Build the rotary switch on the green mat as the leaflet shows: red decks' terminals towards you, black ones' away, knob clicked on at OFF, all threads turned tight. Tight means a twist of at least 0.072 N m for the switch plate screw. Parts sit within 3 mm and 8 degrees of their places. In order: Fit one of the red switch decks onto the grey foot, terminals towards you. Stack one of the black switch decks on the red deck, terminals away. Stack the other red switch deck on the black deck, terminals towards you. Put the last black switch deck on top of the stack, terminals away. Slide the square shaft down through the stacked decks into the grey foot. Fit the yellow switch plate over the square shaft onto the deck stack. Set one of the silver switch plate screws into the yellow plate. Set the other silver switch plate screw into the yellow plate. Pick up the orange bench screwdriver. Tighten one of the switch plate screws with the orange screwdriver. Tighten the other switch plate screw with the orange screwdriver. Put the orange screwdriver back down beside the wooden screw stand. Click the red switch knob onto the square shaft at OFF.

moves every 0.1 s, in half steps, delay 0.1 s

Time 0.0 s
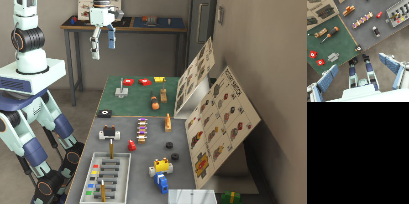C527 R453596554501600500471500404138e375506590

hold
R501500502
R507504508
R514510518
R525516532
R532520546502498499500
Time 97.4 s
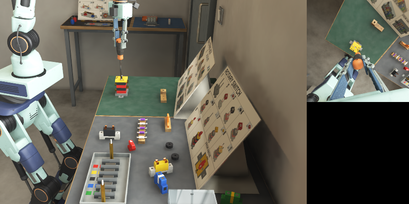C527 R464600606498600499568501427031e383508587

R498506501500620500500
R501506502500620500500
R501506502500618500500
R501506502500620500500
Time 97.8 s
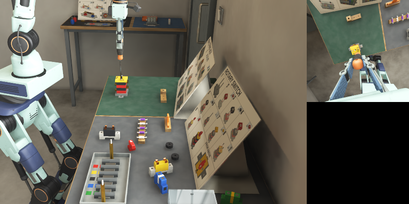C527 R464600607498600502487502401031e383507588

R501506502500618500500
R501506502500620500500
R503506501500620500500
R502506499500618500500
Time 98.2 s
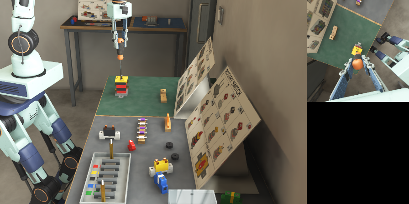C527 R464600607500600503415502447031e381507588

R502506499500620500500
R500506500500612500500
R500506500500570500500
R500506500500526500500
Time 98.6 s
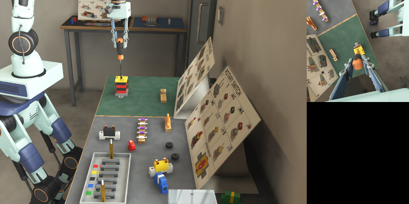C527 R464600607503600503403502525031e380507589

hold
hold
R500496500
R500488500500492500500
R500488500500454500500
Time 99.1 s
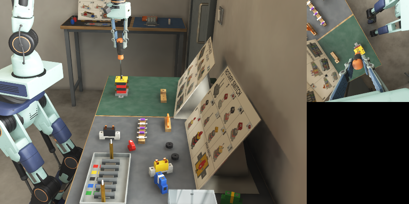C527 R464600607503600503404502529031e379507589

R498494501500412500500
R500500500500390500500
R499500498500386500500
R499500498500386500500
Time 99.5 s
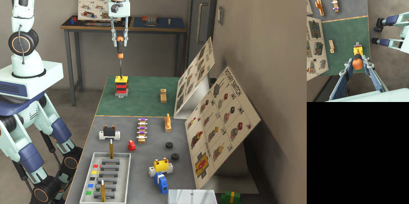C527 R464599607501600504407502464031e380507588

R500498500500388500500
R498500501500388500500
R499500498500388500500
R499500498500386500500
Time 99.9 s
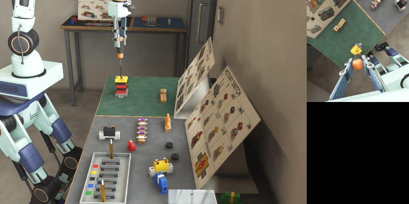C527 R464599607499600503456502410031e382507588

R501500497500386500500
R500500500500388500500
R500500500500386500500
R501500497500386500500
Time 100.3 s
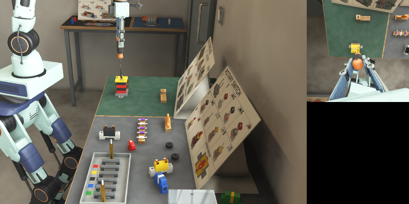C527 R464599607497600500548502412031e383508588

R501498497500386500500
R500498500500388500500e496500506
R500500500500386500500
R501500502500386500500
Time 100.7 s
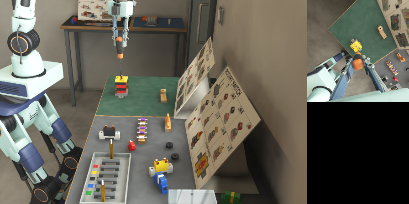C527 R464599606498600498595501469031e383508588

R502500499500386500500
R502500499500386500500
R501500502502386499500
R501498502502386499500
